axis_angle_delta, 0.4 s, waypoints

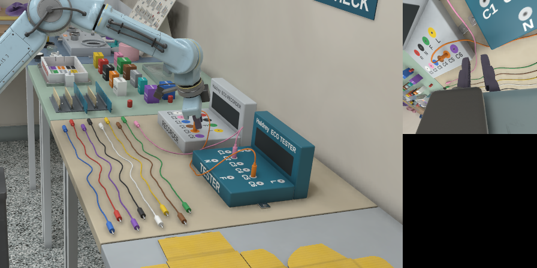R 83 -644 119, 15 -34 -93, -89 35 -28, 19. Base. Camera -1291 -114 659, 87 -34 -37, -34 -94 8

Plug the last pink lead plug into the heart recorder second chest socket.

position: 7.6 3.1 -0.2; rotation: 0.61 -0.56 -0.57 26.9
base: 0.0 0.0 0.0
